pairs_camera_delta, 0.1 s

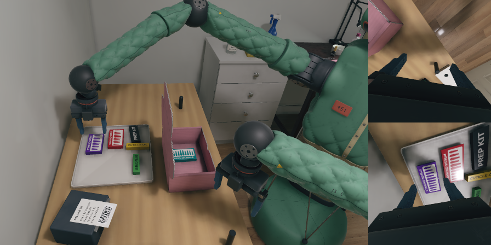R -330 28 948, -7 78 62, 99 -2 15, 68. L 139 203 706, -7 79 61, 73 46 -50, 110. Base. Camera 702, 8 -79 -61

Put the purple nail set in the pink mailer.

R: position x=+0 y=+2 z=+2 rotation rx=-0.2 ry=-0.4 rz=-0.3 | L: position x=+0 y=-1 z=+0 rotation rx=+0.1 ry=+0.0 rz=+0.0 | base forward=+0 left=+0 turn_left=+0.0
